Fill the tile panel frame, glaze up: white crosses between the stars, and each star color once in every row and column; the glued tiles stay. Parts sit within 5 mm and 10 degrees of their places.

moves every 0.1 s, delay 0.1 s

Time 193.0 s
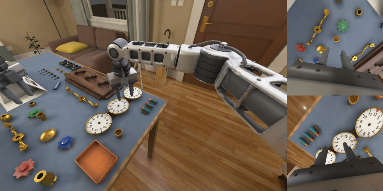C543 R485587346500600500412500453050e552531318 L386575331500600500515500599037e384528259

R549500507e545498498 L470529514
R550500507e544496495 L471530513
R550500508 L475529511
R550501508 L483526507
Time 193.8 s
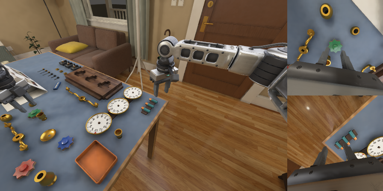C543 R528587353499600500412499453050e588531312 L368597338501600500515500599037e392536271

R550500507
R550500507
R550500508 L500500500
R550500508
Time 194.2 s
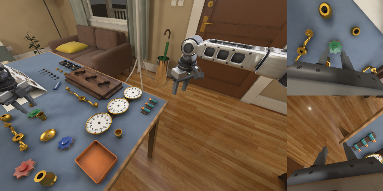C543 R551587356499600500412499453050e602530305 L368598339500600500515500599037e392537271

R550500507
R548500507
R544500507e513497488
R536500505e509496491
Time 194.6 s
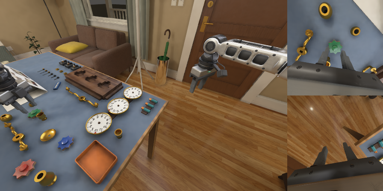C543 R572587360499600500412499453050e610531298 L368598339500600500515500599037e392537271

R529500504
R521500503
R513500502
R506500501
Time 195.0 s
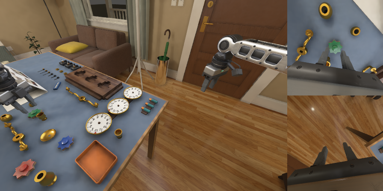C543 R586587362499600500412499453050e613530295 L368599339500600500515500599037e392537271

hold
hold
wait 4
L499500500
hold
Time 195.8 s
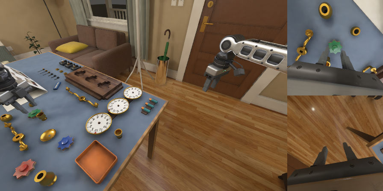C543 R587587362500600500412500453050e613530294 L368599339500600500515500599037e392537271

L500500500
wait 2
L500503499
L500507499
L500511499
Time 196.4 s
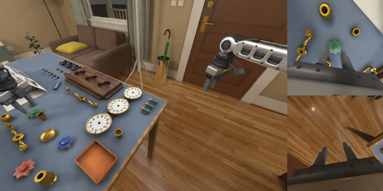C543 R587587362500600500412500453050e613530294 L368599339500600500515500599037e392537271

L500513499
L500511500
L500508500
L500506500
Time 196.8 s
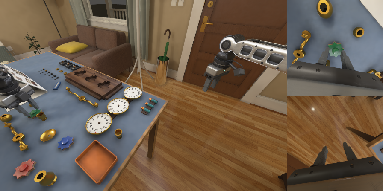C543 R587587362500600500412500453050e613530294 L368604338500600500515500599037e393539271

hold
hold
L500500500500500500463
hold
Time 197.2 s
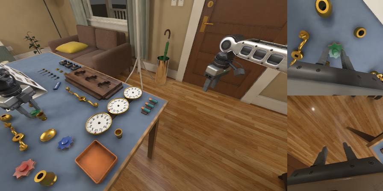C543 R587587362500600500412500453050e613530294 L368605338500600500515500599037e393540271

hold
hold
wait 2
L499493500
L500485500
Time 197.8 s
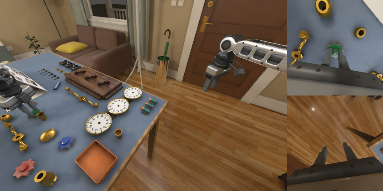C543 R587587362500600500412500453050e613530294 L368605338500600500515500599020e393540272

L503473498
L507464495
L515459490
L524460486500500500500
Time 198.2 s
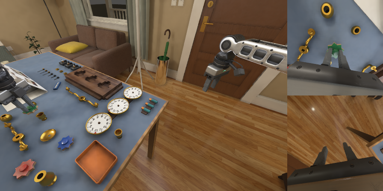C543 R587587362500600500412500453050e613530294 L370595337500600500515500599020e390535268

L532466481
L537472478
L539475477
L540476477
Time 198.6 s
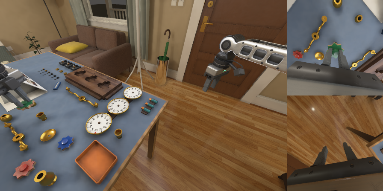C543 R587587362500600500412500453050e613530294 L383579330499600501515499599020e383530257

L540478476
L540478476
L540477476
L540477477
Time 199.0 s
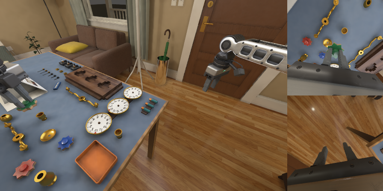C543 R587587362500600500412500453050e613530294 L400569319499600501515499599020e380528251

L540478477e500491499
L540478477e502489503
L539478478e503491506
L536480479e504489507
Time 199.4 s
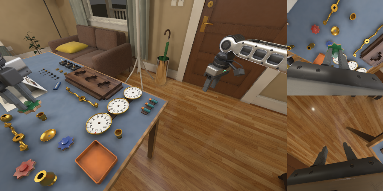C543 R587587362500600500412500453050e613530294 L417559309499600501515499599020e380524250

L530483483e504489507
L524487486e504489506
L517491491e503491504
L511494494e503492503
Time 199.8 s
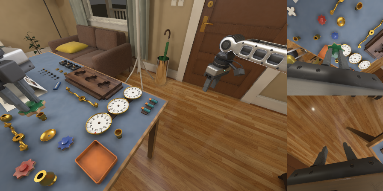C543 R587587362500600500412500453050e613530294 L430552301500600500515500599020e381519253

L505497497e501495500
L502499499
hold
hold
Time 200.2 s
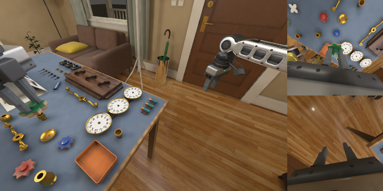C543 R587587362500600500412500453050e613530294 L433550299500600500515500599020e382517253

hold
B499500504
B497500511
B495500519
B492500527
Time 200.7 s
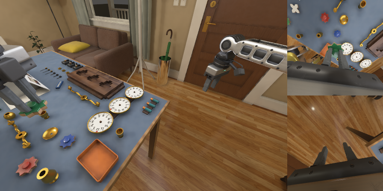C543 R587587362500600500412500453050e614530294 L433550299500600500515500599020e382517254

R499500501 B490500534
L499500499 B488499541
R499500500 B486499548
B484499555
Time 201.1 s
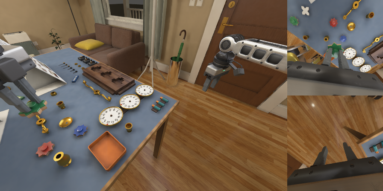C543 R587587362500600500412500453050e614530293 L433550299500600500515500599020e382517256

B483499560
R499500500 B482499565
L500499500 B481499569
B479499573
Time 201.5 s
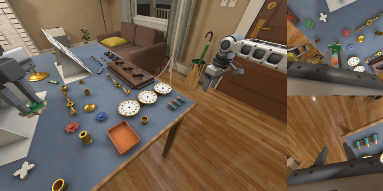C543 R587587362500600500412500453050e615530293 L433550299500600500515500599020e383517257

R500499500 B478499577
L500500499 B477498580
B477498581
R500500500 B477498581
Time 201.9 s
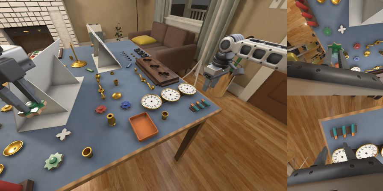C543 R587586362500600500412500453050e615530293 L433550299500600500515500599020e383517258

B477498581
B477498581
B478498580
B478499578
